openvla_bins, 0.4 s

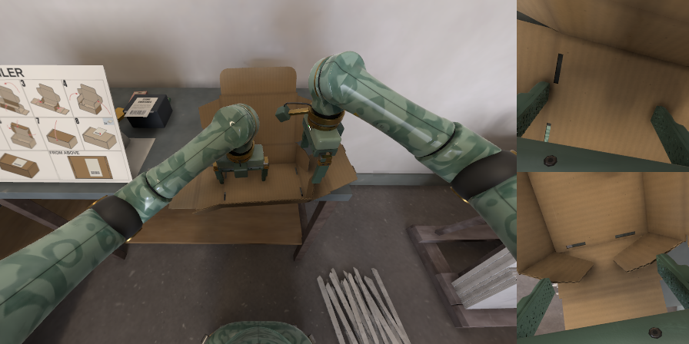R 134 -31 500, 0 61 79, -8 -79 61, 110. L -45 17 561, -1 52 85, 100 -7 5, 110. Base. Head 0 52. Camera 466, 0 -62 -78

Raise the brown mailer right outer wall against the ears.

128 136 138 128 128 128 255 128 128 128 128 128 128 255 128 128 128 128 128
